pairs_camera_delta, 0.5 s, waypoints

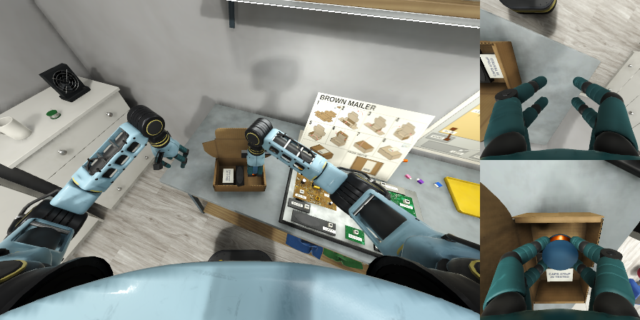R 57 38 672, 0 56 83, 0 83 -56, 28, tips 19 -22 131, 19 22 130, -19 23 130, -19 -22 130. L -246 5 615, 0 48 88, -100 0 0, 37, tips 18 27 131, 19 -27 131, -19 -27 131, -19 27 131. Base. Head 0 56. Camera 668, 0 -55 -83

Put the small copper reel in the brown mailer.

R: position x=+0 y=+29 z=+50 rotation rx=+0.4 ry=+0.0 rz=+0.1 grip=-15 thumb thumb_x=-1 thumb_y=+21 thumb_z=-8 index index_x=+2 index_y=-34 index_z=-17 middle middle_x=+2 middle_y=-34 middle_z=-18 ring ring_x=+2 ring_y=+32 ring_z=-16 | L: position x=+0 y=+0 z=+0 thumb thumb_x=+0 thumb_y=+1 thumb_z=-1 index index_x=+0 index_y=-1 index_z=+0 middle middle_x=+0 middle_y=+0 middle_z=+0 ring ring_x=+0 ring_y=+0 ring_z=+0 | base forward=+0 left=+0 turn_left=+0.0 | head pan=-0.2 tilt=-0.1
